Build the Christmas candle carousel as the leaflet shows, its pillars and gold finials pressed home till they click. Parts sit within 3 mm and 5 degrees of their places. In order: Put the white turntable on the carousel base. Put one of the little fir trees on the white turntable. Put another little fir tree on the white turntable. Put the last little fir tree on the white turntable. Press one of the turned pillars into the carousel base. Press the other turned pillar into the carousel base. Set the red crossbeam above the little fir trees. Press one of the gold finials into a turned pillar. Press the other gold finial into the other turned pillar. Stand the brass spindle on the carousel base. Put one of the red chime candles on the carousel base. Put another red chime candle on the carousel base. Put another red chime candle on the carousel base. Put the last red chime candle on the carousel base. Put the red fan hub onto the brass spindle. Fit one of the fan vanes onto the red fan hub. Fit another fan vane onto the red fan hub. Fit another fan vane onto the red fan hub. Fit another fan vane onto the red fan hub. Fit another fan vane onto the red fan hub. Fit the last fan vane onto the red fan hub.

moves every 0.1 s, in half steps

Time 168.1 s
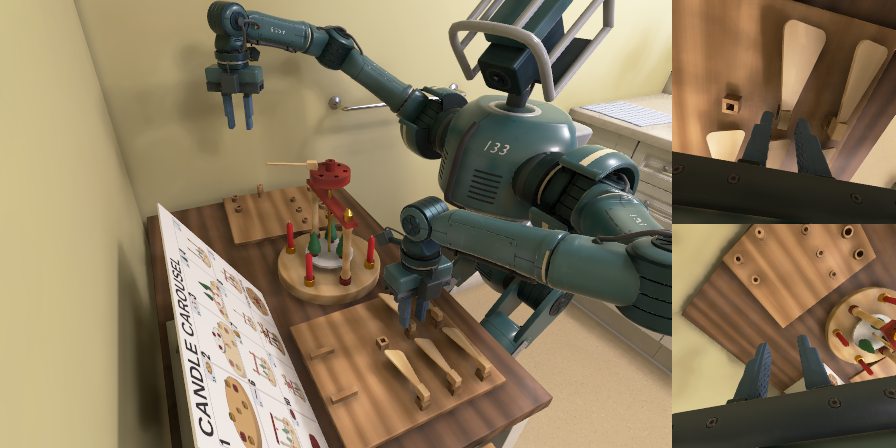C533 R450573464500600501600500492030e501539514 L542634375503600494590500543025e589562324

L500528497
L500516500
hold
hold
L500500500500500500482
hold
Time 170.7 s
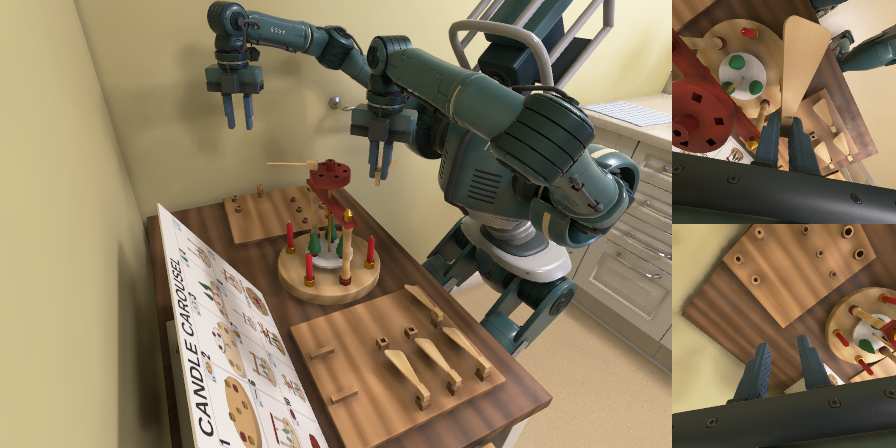C533 R450573464500600501600500492030e501539514 L524580422499600498593500463011e561537359

L439442558501534499500
L438462542501526501500
L439482525501518501500
L452504506501510501500
L469518496
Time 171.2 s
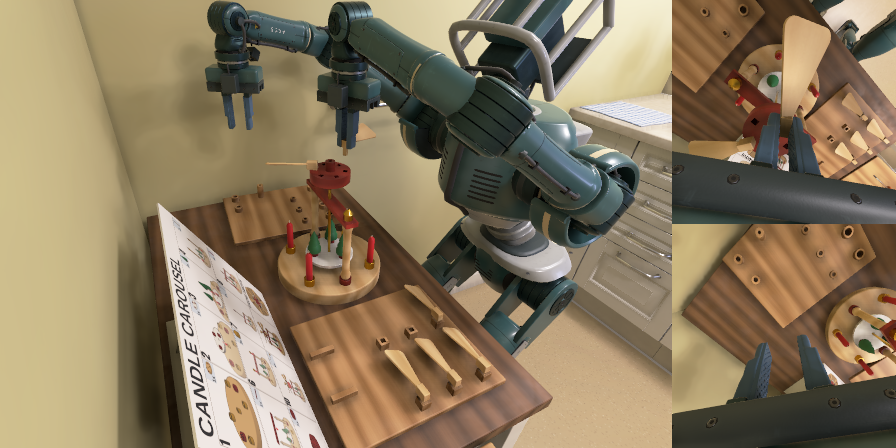C533 R450573464500600501600500492030e501539514 L508572431500600499583499444011e553537375

L486516494
hold
hold
hold
L500502500
L499506499
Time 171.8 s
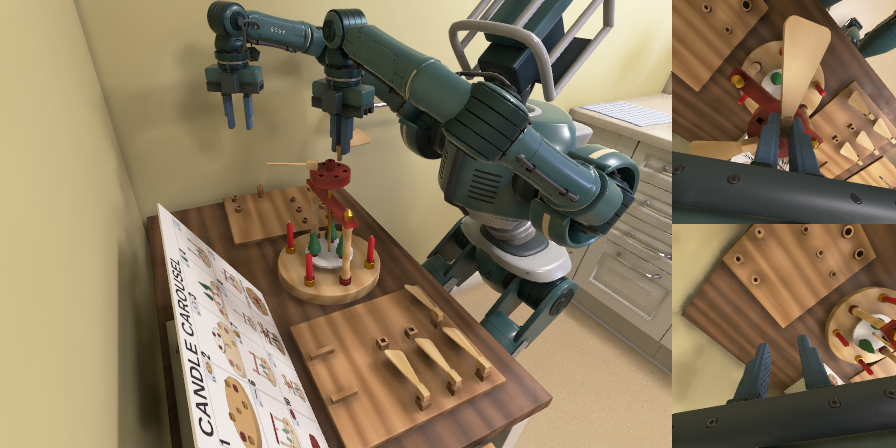C533 R450573464500600501600500492030e501539514 L506574431499600499583500444011e552538375

L497510500
L499510499
L500508500
L500506500
L500506500
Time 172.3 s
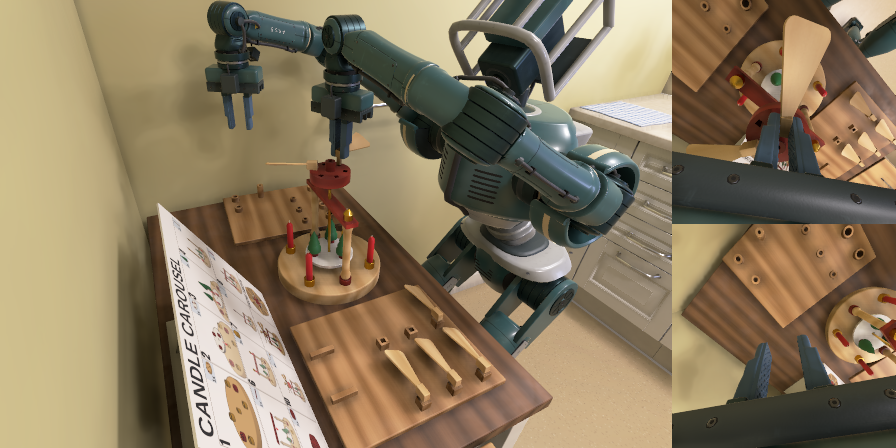C533 R450573464500600501600500492030e501539514 L506576430499600499583500444011e552539374

L499508499
L499508499
L500508500
L500510500
L500510500
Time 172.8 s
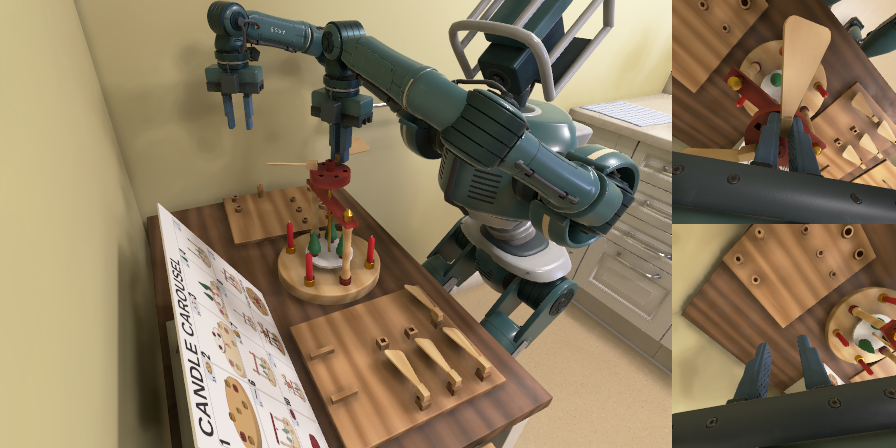C533 R450573464500600501600500492030e501539514 L506579430499600499583500444011e551540373

L500510500
L500508500
hold
L500502500
hold
hold
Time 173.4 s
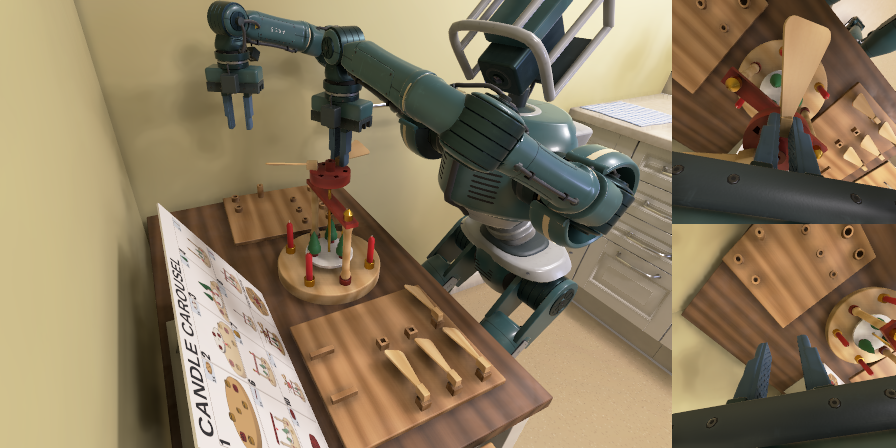C533 R450573464500600501600500492030e501539514 L506580430499600499583500444011e551541373

hold
L500500500500500500510
hold
hold
hold
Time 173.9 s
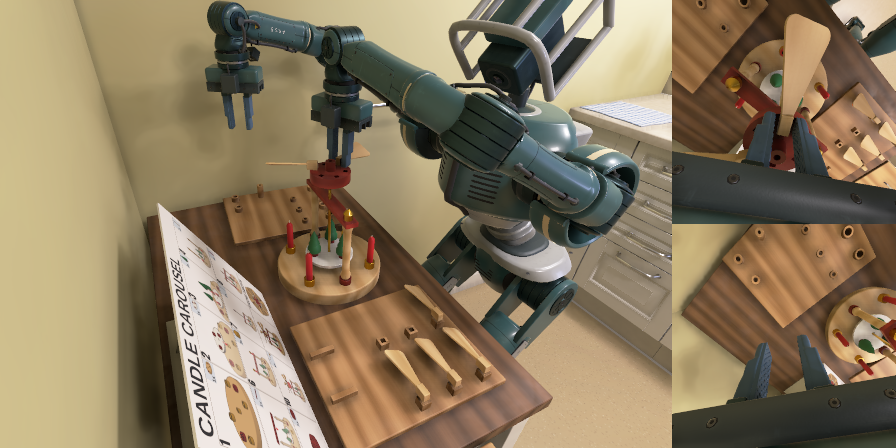C533 R450573464500600501600500492030e501539514 L506580430499600499583500444021e551541373

L500488500
L500470500
L509458492500498500500
L522456480500496500500
L539464460499488501504e539464462
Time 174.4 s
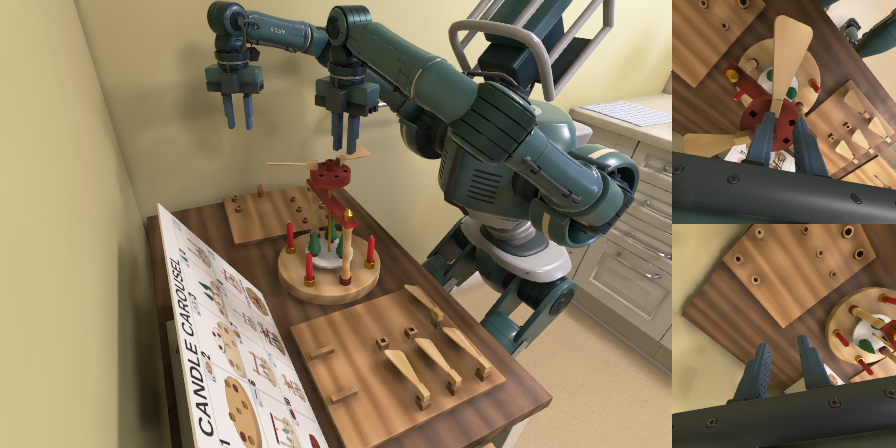C533 R450573464500600501600500492030e501539514 L509572427499600499584500446021e553538372

L555478442497480500500e557458441
L567490428499472499500e563472424
L573500423500468500500e565488417
L573506423499468501500e567498418
L573510423497468500500e569502424
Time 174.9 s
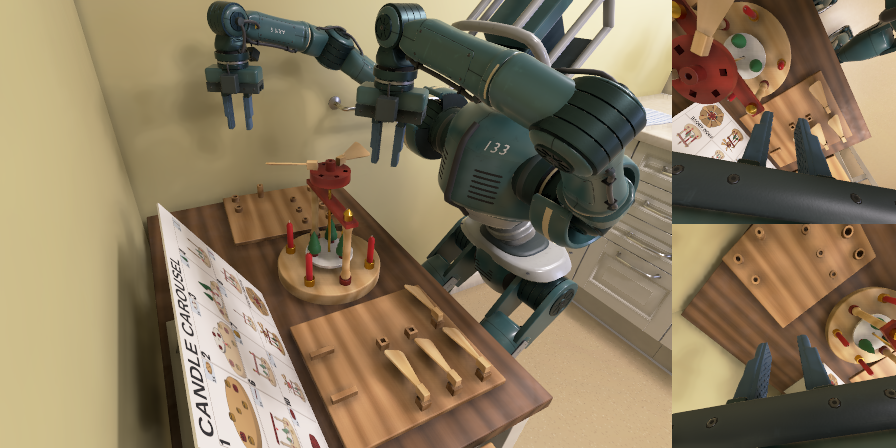C533 R450573464500600501600500492030e501539514 L528571408498600497595501470025e571532353

L572520424499468499500e570508429
L569532427499468499500
L563546432497470500500
L557560438496468498500
L551574446497468497500
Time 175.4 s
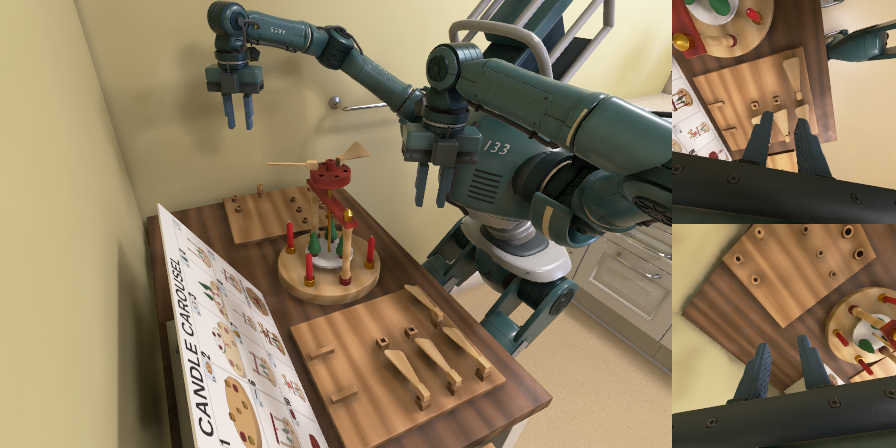C533 R450573464500600500600500492030e501539514 L546583390500600495600500500025e589537335

L543586456499468499500e547536460
L533592465497470500500e537536467
L526594472497470500500e519546470
L521600478499468499500
L515602484499468499500
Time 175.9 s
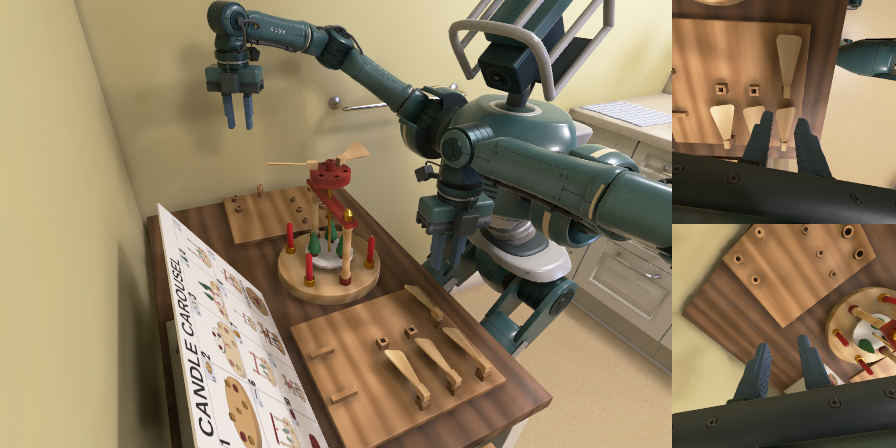C533 R450573464500600501600500492030e501539514 L554609382502600494596500529025e597549326

L511598488499472499500
L507592493499478501500
L504578496499484501500e488528495
L501556499500492500500e489520497
L500532500e493512498
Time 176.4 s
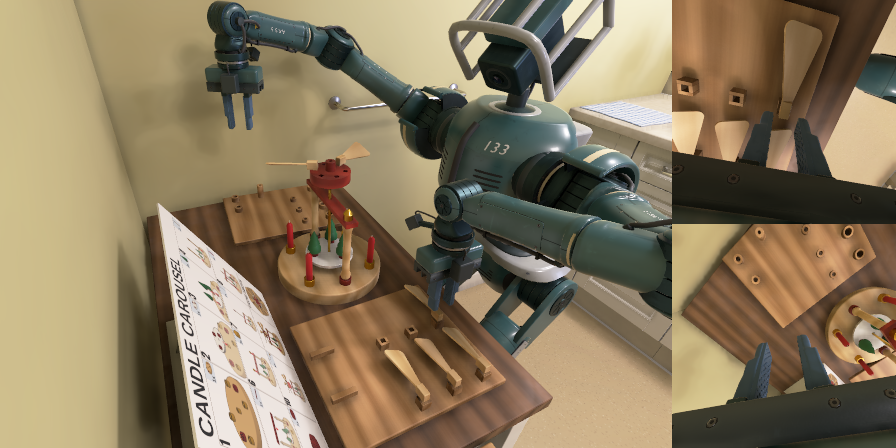C533 R450573464500600501600500492030e501539514 L555629381503600494590500543025e594558323

L500514500
hold
hold
L500514500
L501530501
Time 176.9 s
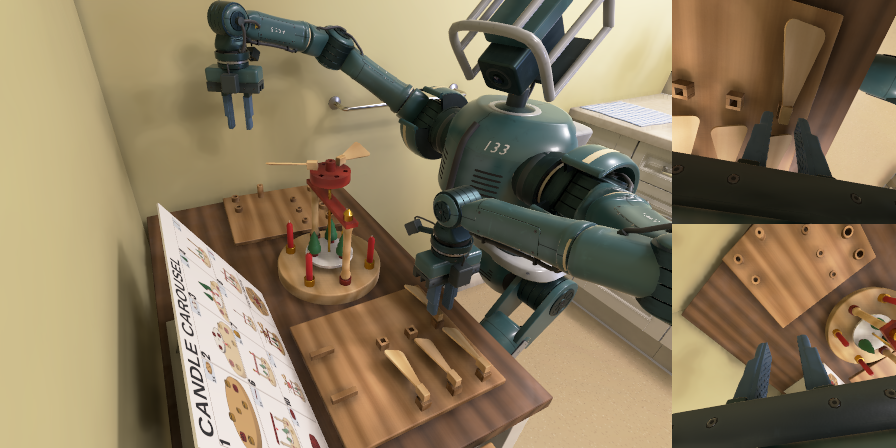C533 R450573464500600501600500492030e501539514 L556632381503600494590500543025e594559323

L501534501
L500526500
L500514500
hold
hold
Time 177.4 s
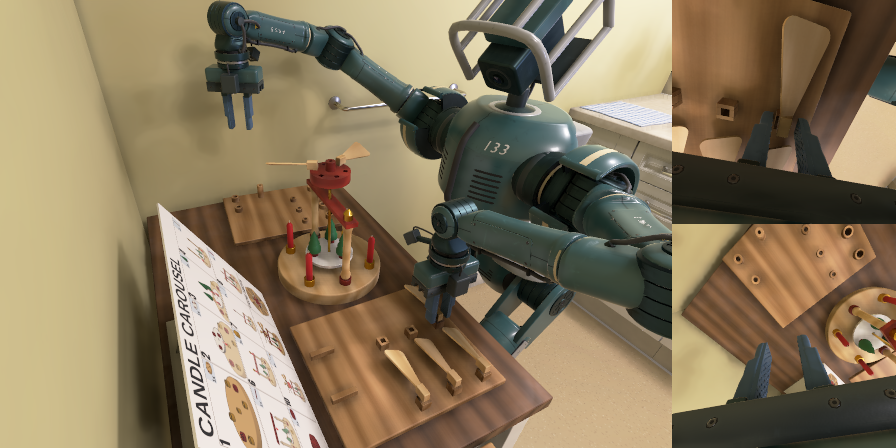C533 R450573464500600501600500492030e501539514 L556637381503600494590500543025e592562323

L500500500501498501482
hold
L501500499500500500500
hold
L500498500
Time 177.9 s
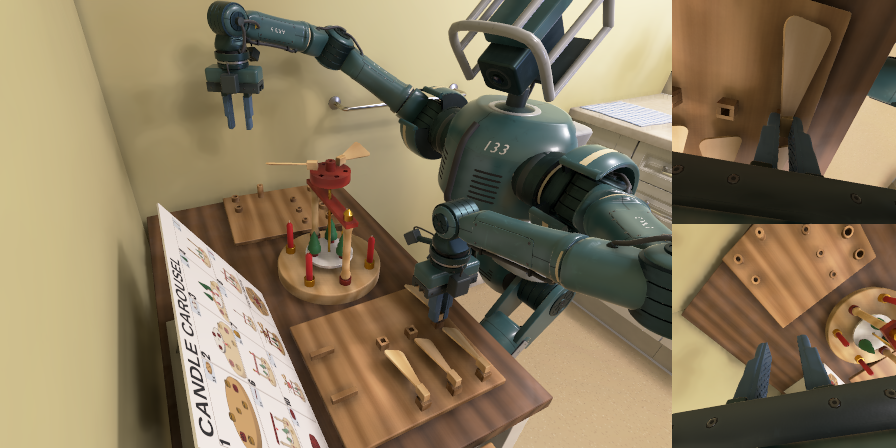C533 R450573464500600501600500492030e501539514 L556637381503600494590500544011e593563323

L500484500
L497468497
L488458489500494500500
L475456482500488500500
L467456484500478500500
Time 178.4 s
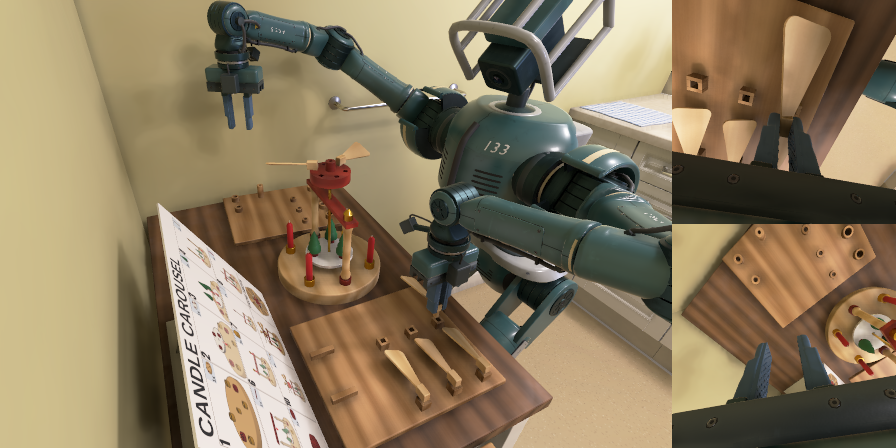C533 R450573464500600501600500492030e501539514 L552628379503600495587500549011e595559323

L462458491500470500500e492472510
L462458499501466501500
L462458505501464501500
L463460509499462501500
L463462512500462500500
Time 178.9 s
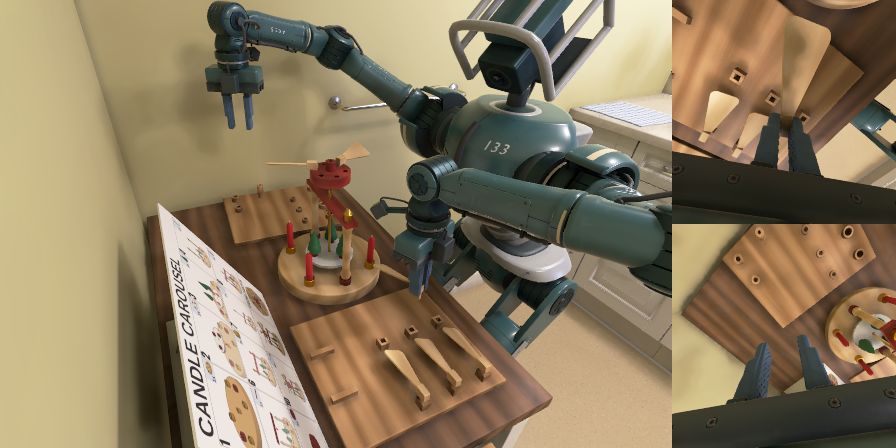C533 R450573464500600501600500492030e501539514 L542616379504600496566501575011e591553326

L464460514501464501500
L462460515501464501500
L462462518501462501500
L464462519500462503500
L465462518500464503500
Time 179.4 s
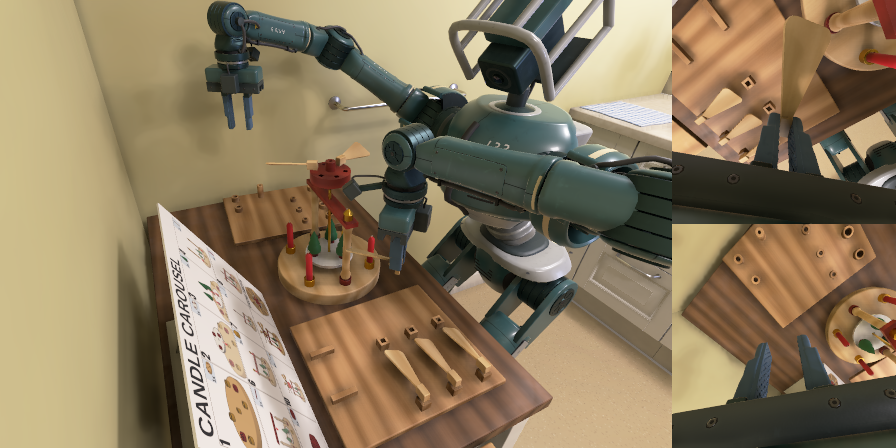C533 R450573464500600501600500492030e501539514 L532606383503600498535501594011e584547332

L464462519500464500500e477470529
L462462521500464500500e477470531
L463464522501464501500e479474530
L466464522500462503500
L465464521500462503500
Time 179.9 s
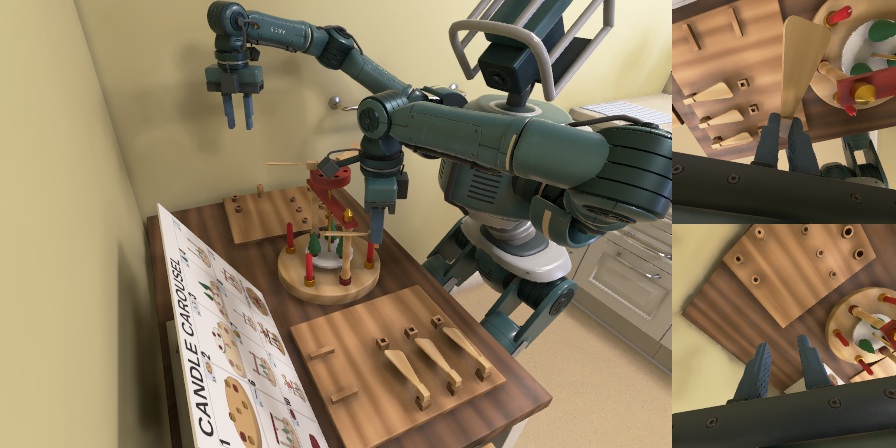C533 R450573464500600501600500492030e501539514 L522595389503600499501501600011e578539340

L463464522501464501500
L465464524501464501500
L465464524499464501500
L466464525499462501500
L465464526500462500500
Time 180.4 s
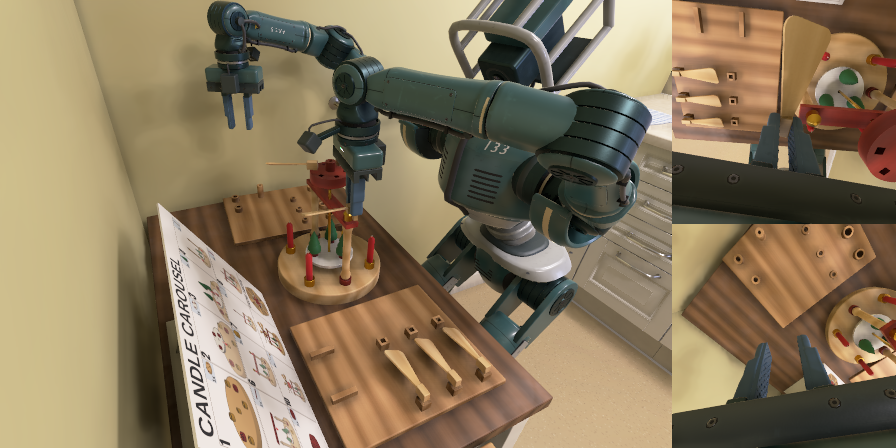C533 R450573464500600501600500492030e501539514 L512585395502600499466501594011e571534350

L465466526501464501500
L465466526500464503500
L466466528499464501500
L466466531499464501500
L469468534500464503500
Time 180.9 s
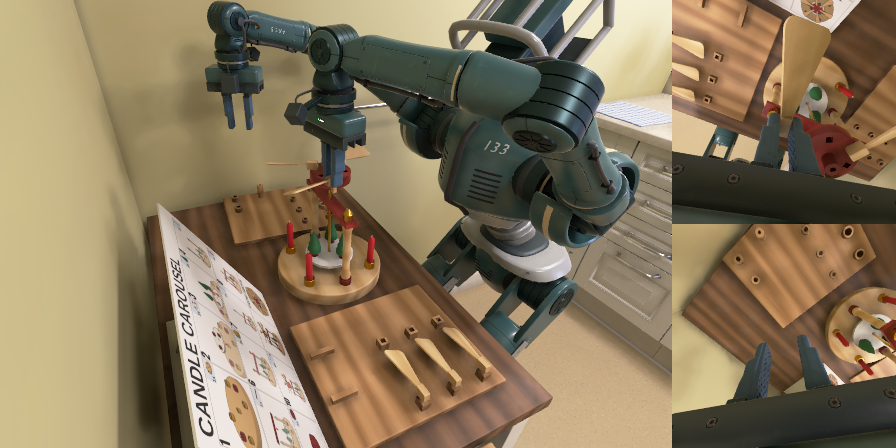C533 R450573464500600501600500492030e501539514 L502576403501600499436501577011e565529362

L471470534500464503500
L473474538500464500500
L479484546500470500500
L486494550499478501500
L495508539499488501500
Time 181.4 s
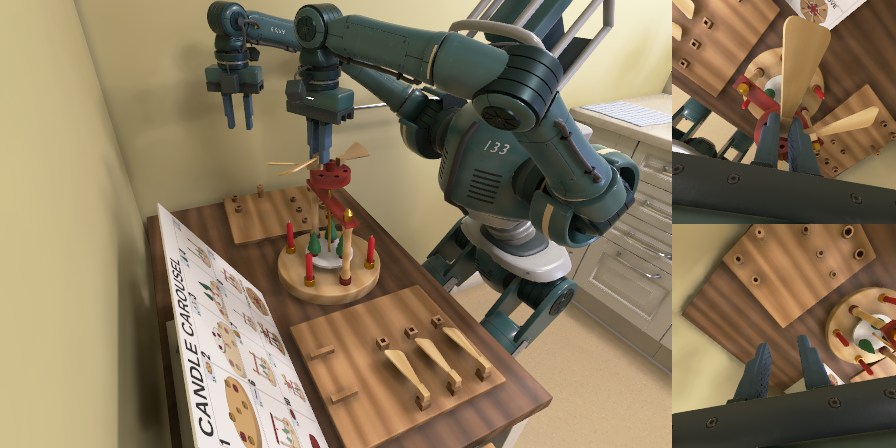C533 R450573464500600501600500492030e501539514 L496571414500600498418501557011e560528376

L504518526
L505516512
hold
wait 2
L500502500
L499506501
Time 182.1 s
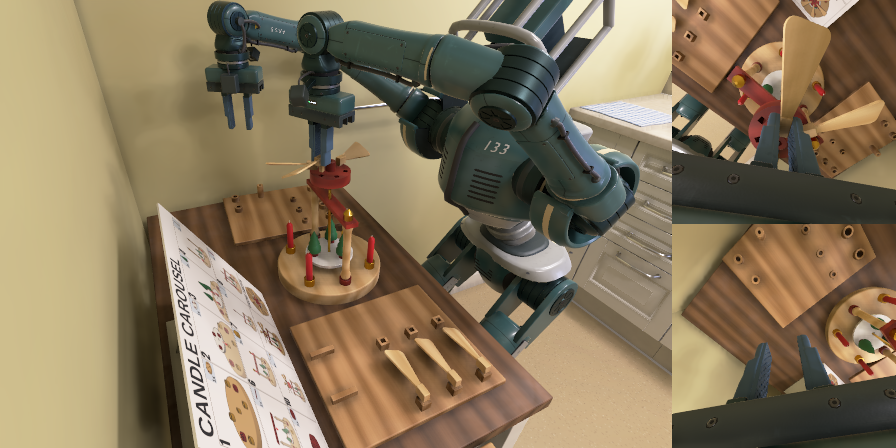C533 R450573464500600501600500492030e501539514 L497574417500600498417501556011e559528377

L499508501
L500510503
L500508500
L500506500e503498500
L500506500e503496503
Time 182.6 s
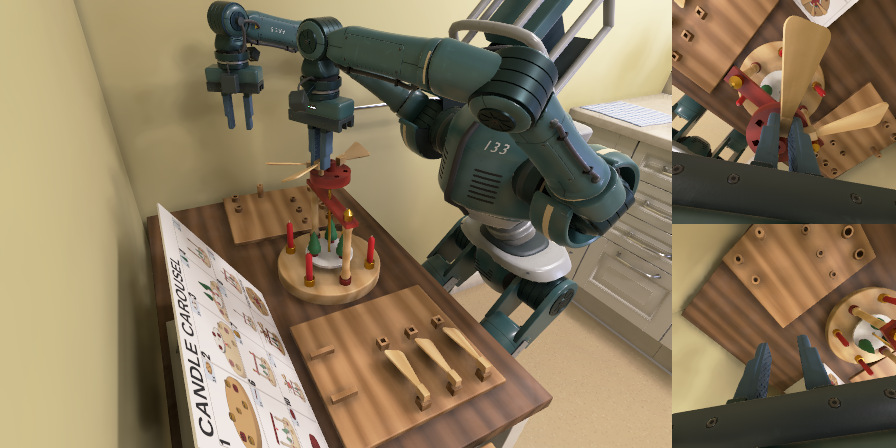C533 R450573464500600501600500492030e501539514 L497576417500600498417501556011e559528377

L501506501
L500508500
L499510499
L500510500
L500510500
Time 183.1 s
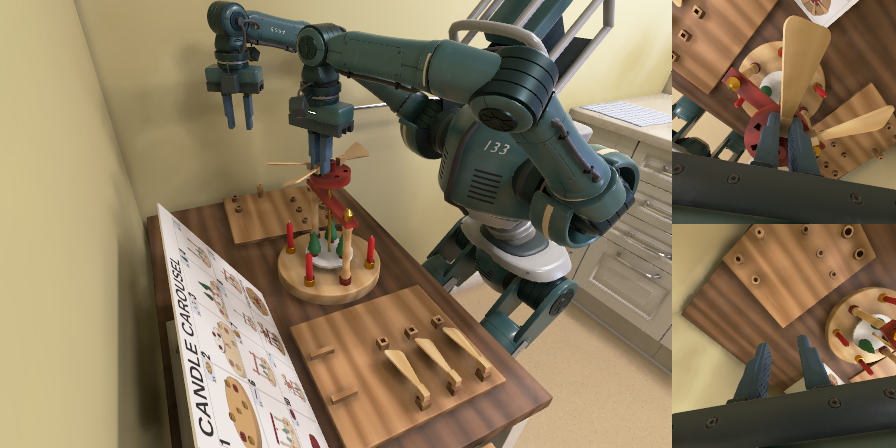C533 R450573464500600501600500492030e501539514 L497578417500600498417501556011e559528376

L500510500
L500508500
L500504500
hold
hold
L500500500500500500510
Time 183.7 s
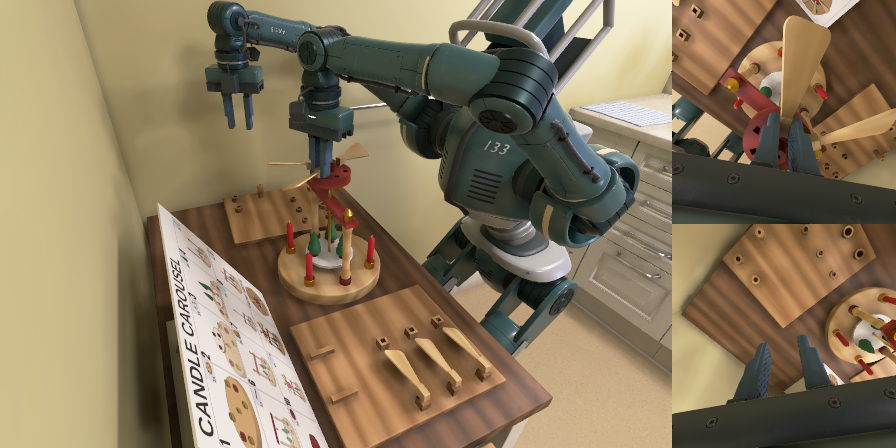C533 R450573464500600501600500492030e501539514 L497580417500600498417501556011e559529376

hold
hold
hold
L500490500
L500470500
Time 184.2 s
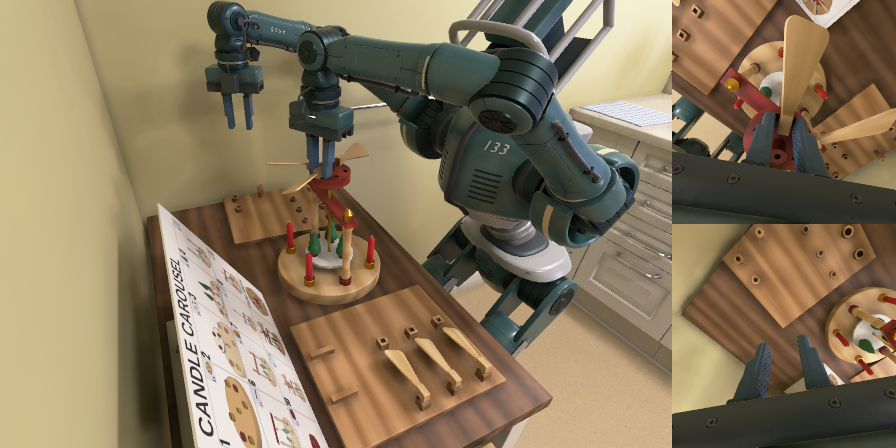C533 R450573464500600501600500492030e501539514 L497579417500600498417501556021e559529376

L509458486500498500500
L523460460500492500500
L535470434500486500504
L544484417500480500500
L550494409500474500500
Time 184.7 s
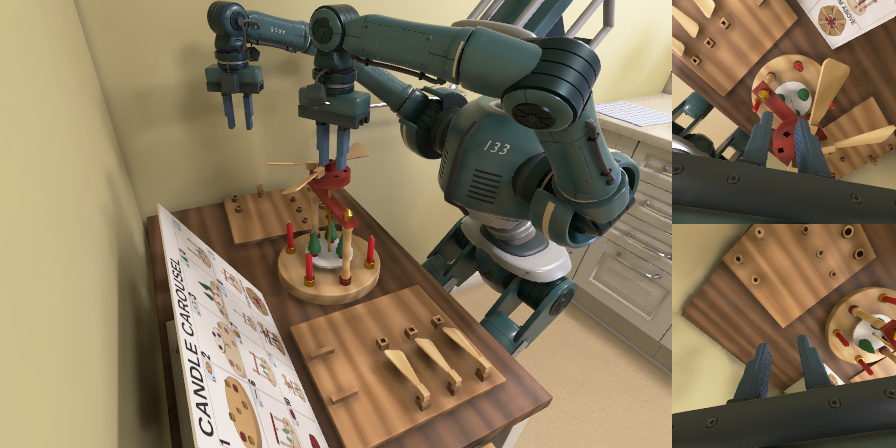C533 R450573464500600501600500492030e501539514 L504571404499600499412500548025e568524367

L552500405497472500500
L550504406497472500500e567492437
L550506406499472499500e567498443
L551510408499472499500e567506443
L550514406499472499500e567512445
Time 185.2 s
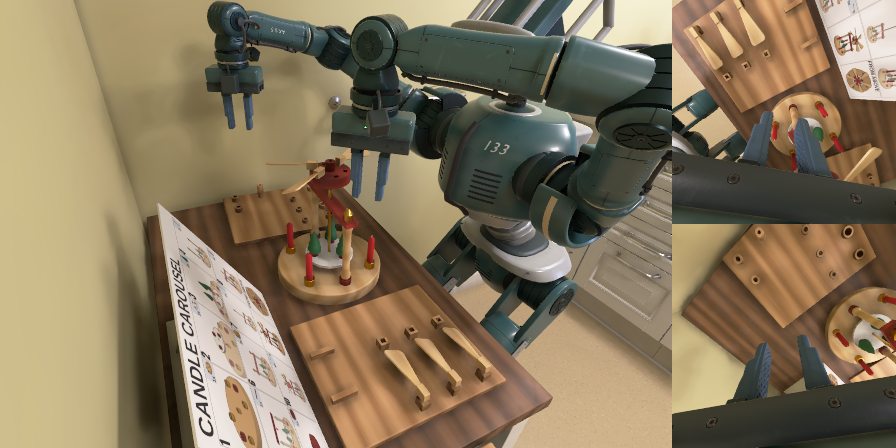C533 R450573464500600500600500492030e501539514 L519572379500600498403500523025e586524349

L549520408497472500500
L549530410497472500500
L545544416497472500500
L541556423499472499500e549542450
L538568431499474499500e541552450
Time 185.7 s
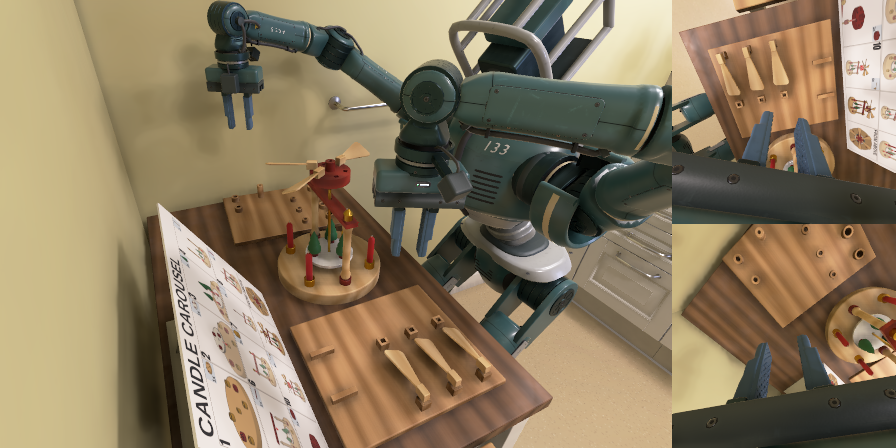C533 R450573464500600500600500492030e501539514 L532582356500600497400500497025e603531335

L534578439499474499500e535554455
L528588448497472500500e528560459
L522594459497472500500e519566461
L517598468499472499500e510564467
L514600477499472499500e506558473
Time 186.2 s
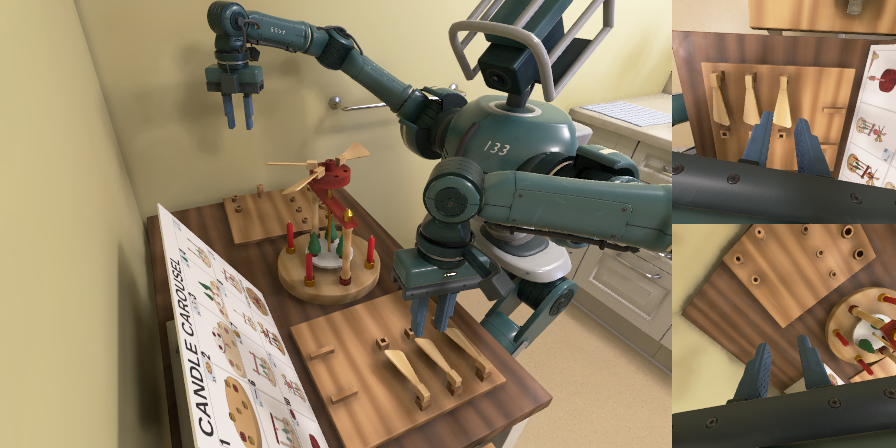C533 R450573464500600500600500492030e501539514 L539607344502600496404501471025e610548324

L509600483497476500500e503554479
L506594489499480501500
L503578494500486500500
L501556499
L500534500
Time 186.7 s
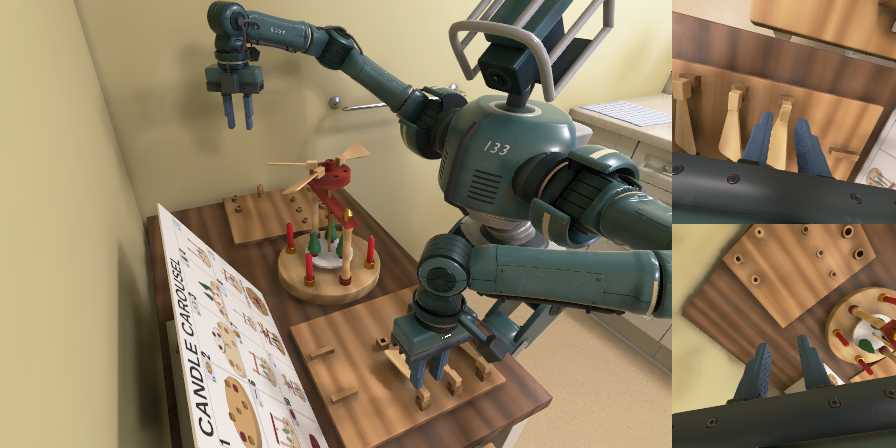C533 R450573464500600501600500492030e501539514 L541629341503600495410501457025e609558321

hold
L500502500
L500500500
hold
L500508497
L502520496499498501500
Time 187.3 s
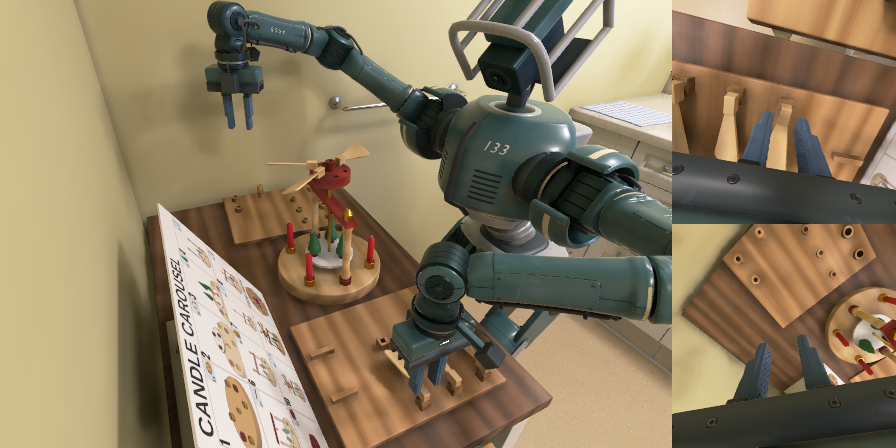C533 R450573464500600501600500492030e501539514 L541632341503600495410501457025e608559321

L500528494e499518496
L500528497e496522496
L501522499e497516497
hold
hold
